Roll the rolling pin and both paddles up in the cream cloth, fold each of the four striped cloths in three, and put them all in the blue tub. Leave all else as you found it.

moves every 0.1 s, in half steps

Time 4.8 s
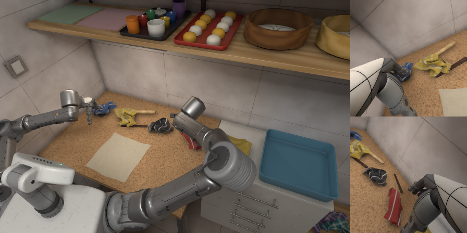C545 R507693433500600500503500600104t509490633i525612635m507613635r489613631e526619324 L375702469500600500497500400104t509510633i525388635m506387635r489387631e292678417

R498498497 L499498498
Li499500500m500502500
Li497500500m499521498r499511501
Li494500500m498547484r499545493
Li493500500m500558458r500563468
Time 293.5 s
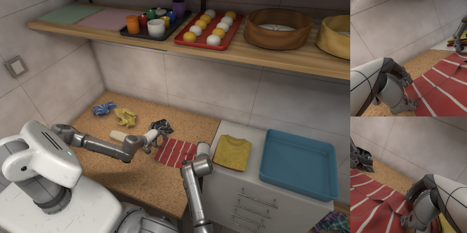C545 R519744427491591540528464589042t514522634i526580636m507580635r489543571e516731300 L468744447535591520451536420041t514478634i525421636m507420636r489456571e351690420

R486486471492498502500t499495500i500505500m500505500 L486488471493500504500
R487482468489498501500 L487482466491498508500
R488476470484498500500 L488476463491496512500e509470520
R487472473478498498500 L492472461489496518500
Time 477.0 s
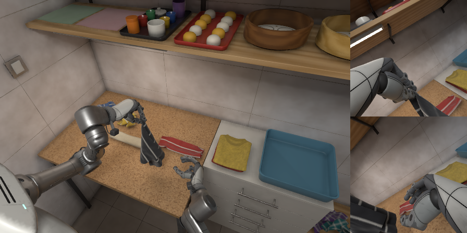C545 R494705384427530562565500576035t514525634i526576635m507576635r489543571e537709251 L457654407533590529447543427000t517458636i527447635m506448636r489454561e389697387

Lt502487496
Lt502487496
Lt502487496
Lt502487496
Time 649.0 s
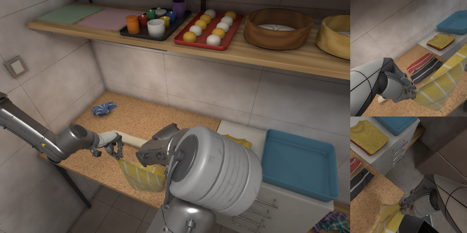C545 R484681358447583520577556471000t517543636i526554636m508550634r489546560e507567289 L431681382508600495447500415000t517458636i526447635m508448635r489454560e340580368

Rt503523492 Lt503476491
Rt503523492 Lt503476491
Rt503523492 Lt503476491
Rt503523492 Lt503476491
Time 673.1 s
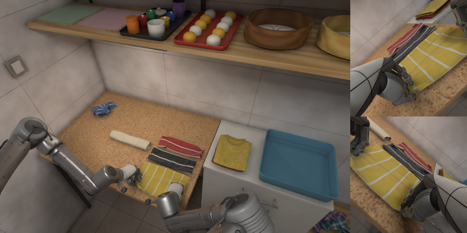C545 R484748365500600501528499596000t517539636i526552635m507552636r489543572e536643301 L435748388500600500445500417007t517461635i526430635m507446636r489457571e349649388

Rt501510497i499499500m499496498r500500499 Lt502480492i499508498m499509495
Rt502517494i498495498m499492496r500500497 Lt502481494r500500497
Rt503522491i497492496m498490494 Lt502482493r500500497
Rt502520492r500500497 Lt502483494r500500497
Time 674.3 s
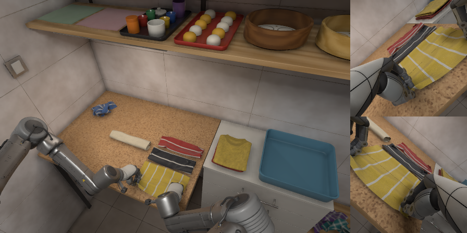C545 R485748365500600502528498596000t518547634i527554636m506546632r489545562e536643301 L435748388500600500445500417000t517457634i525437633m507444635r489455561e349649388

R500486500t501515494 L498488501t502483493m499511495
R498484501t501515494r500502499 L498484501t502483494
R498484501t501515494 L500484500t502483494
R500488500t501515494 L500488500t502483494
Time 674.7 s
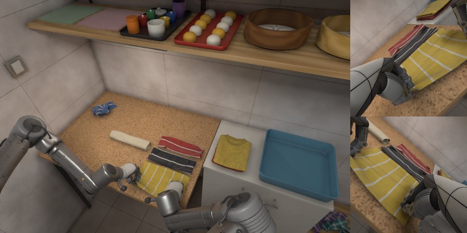C545 R485745365500600502528498596000t518547634i527554636m506546632r489546560e536641301 L435746389500600500445500417000t517457634i525437633m508444636r489453560e348647388

Rt501515494 Lt502483494i500501500
Rt500497501i498501500m501509503r500498504 Lt502483493
Rr500497506 Lt502483493m497512495
Rt500499500i498499499r500498507 Lt502483494
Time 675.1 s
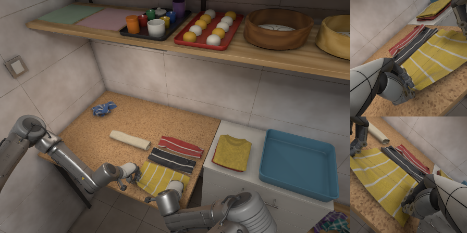C545 R485745365500600502528498596000t518547634i526556636m506548633r489545564e537641301 L435745389500600500445500417000t517457634i525438633m508444636r489453560e348647388

Rt500503499i499496498m500504502r500499504 Lt502483494
Rt500500499i500497499m500506503 Lt501485494
Rm500505502 Lt501487495i499502500
Rt500500499m500505502 Lt501487495
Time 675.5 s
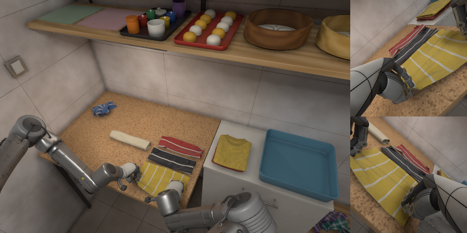C545 R485745365500600502528498596000t518548633i527557636m506549632r489544568e537641301 L435745389500600500445500417000t518453633i525436634m505446636r489453560e348647388

Rr500501499 Lt501487495
Rm500505503r500501498 Lt501487495i500503499
Rt500498500i499499499m500508503r500500499 Lt501487495
R499496494500498500500t498488501i501509501m500517504r500499502 Lt501487495
R500492491498496501500t496478501i501517501m500522503r500499504 Lt501487495
R500492488497494499500t496477500i500518500m500521501r500500504 Lt501487495m500511495
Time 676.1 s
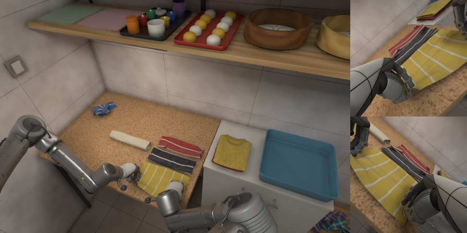C545 R485744364500600501526499596011t516537634i527565637m506564636r489543569e537640300 L435745389500600500445500417000t518452633i525436634m505446636r489453560e348647388

R500494488t498485500i499515499m500515500 Lt501487495
R499496487500496500500i498508499 Lt501487495
R498496488498496501500 Lt501488495i499504499
R498498488 Lt501488495
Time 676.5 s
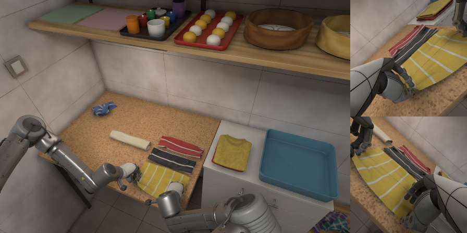C545 R485743362500600500523500597041t514522634i526579636m506579636r489544571e538639298 L435745389500600500445500417000t518451633i525436634m504448636r489453560e348647388

R497502490t500501501m501499500 Lt501488495
R497508490i500499500e498506504 Lt501488495
R496512493e495508507 Lt501488495
R497512495 Lt501488495
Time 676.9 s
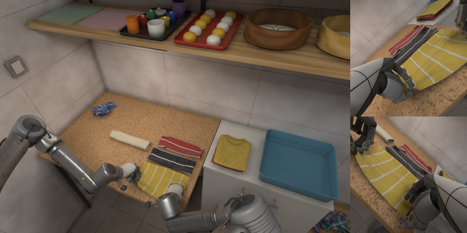C545 R484745361500600500523500597039t514523635i525578636m507578636r489544571e538640299 L435745389500600500445500417000t518451633i525436634m504448636r489453560e348647388

R498512497 Lt501488495
R499510498 Lt501488495
R497508499 Lt501488495
R497506499 Lt501488495
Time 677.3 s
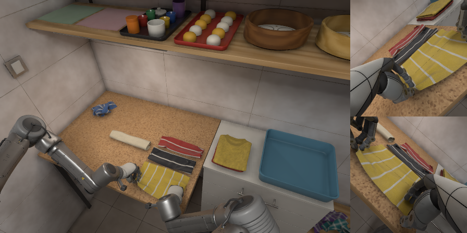C545 R484747360500600500523500597039t514523635i525578636m507578636r489544571e538642299 L435745389500600500445500417000t518451633i525436634m504448636r489453560e348647388

Lt501488495
Lt501488495
Lt501488495
Lt501488495
Lt501488495
R501500497 Lt501488495
R499502498 Lt501488495
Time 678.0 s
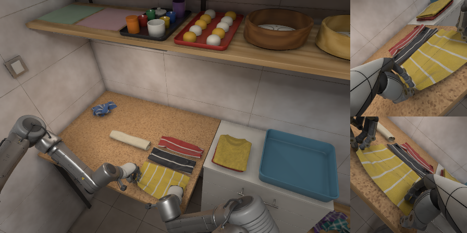C545 R484748360500600500523500597039t514523635i525578636m507578636r489544571e538642299 L435745389500600500445500417000t518451633i525436634m504448636r489453560e348647388

R499504498 Lt501488495
R499504498 Lt501488495
R499504498m500501500 Lt501488495
Ri500501500 Lt501488495
Lt501488495
Lt501488495
Lt501488495
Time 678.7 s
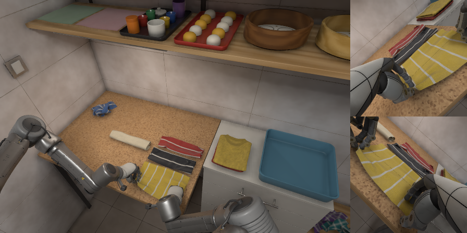C545 R484748361500600500523500597039t514523635i525578635m507578635r489544571e538643299 L435745389500600500445500417000t518451633i525436634m504448636r489453560e348647388

Rt500500499m500502501 Lt501488495
Ri501502500 Lt501488495
R499502498t501505500i500497500m500498501 Lt501488495
R500502500t501504500i500495500m500496500 Lt501488495
R499502503t501504500m500496500 Lt501488495
R499502503t501504500i500495500m500495500 Lt501488495
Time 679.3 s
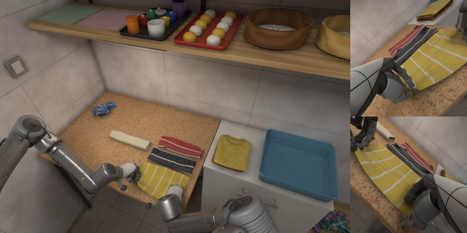C545 R484749361500600500523500597031t515527634i525574635m507574635r489544571e538643299 L435745389500600500445500417000t518451633i525436634m504448636r489453560e348647388

R499502503i500495500m500496500 Lt501488495
R499502503t501503500i500495500m500496500 Lt501488495
R499502503t501503500i500495500m500496500 Lt501488495
R501502502t501503500i500494500m500496500 Lt501488495
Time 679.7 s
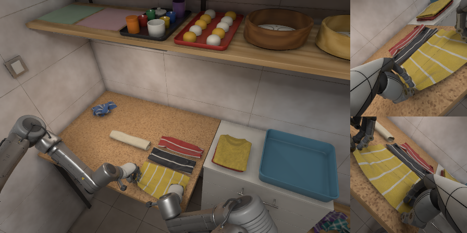C545 R485748363500600500523500597022t515531634i525569636m507569635r489544571e537643299 L435745389500600500445500417000t518451633i525436634m504448636r489453560e348647388

R501502502t501503500i500494499m500496500 Lt501488495
R499502503t501503500i500494499m500496500 Lt501488495
R500502504t501503500i500494499m500496500 Lt501488495
R500502504t501504500i500495500m500496500 Lt501488495
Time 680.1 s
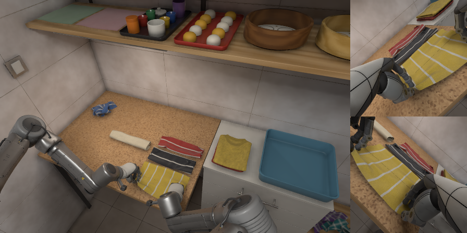C545 R485749364500600500523500597013t516535634i526563635m507564635r489544571e537643300 L435745389500600500445500417000t518451633i525436634m504448636r489453560e348647388

R499502503i500496500m500496500 Lt501488495
R499502503t501504500i500496500m500496500 Lt501488495
R499504503t501504500i500495500m500496500 Lt501488495
Rt501504500m500496500 Lt501488495
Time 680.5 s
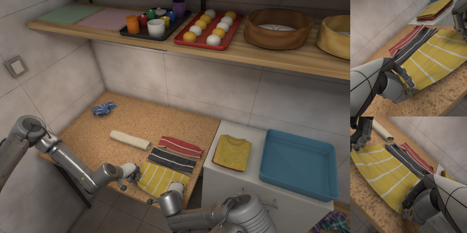C545 R485748365500600500523500597005t516538634i525558635m507559635r489544571e537643300 L435745389500600500445500417000t518451633i525436634m504448636r489453560e348647388

Rt501505500i500495500m500496500 Lt501488495
R498504497t501505500i500495499m500496500 Lt501488495
Rt501505500i500495499m500495500 Lt501488495
Rt501505500i500496499m500495500 Lt501488495
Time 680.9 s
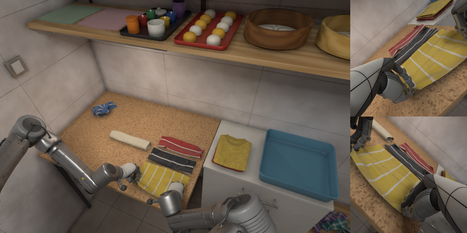C545 R485748365500600500523500597000t517541635i526553635m507556636r489544571e537643300 L435745389500600500445500417000t518451633i525436634m504448636r489453560e348647388

R498504497500500500500t501506500m500501500 Lt501488495
Rt501508499m500501499 Lt501488495
Ri499499500m500497499 Lt501488495
R498504497t501512496i498496499m500492498r500500498 Lt501488495
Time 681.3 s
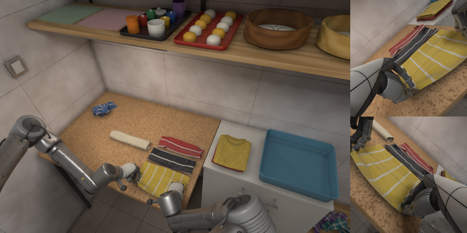C545 R485748365500600500523500597000t517543636i526554636m507558636r489544571e537643300 L435745389500600500445500417000t518451633i525436634m504448636r489453560e348647388

Rt502518493i497492497m499489496r500500497 Lt501488495
Rt503521491i497491496m499488494r500500497 Lt501488495
Rt502521492r500500497 Lt501488495
Rt502521492m499489495r500500497 Lt501488495
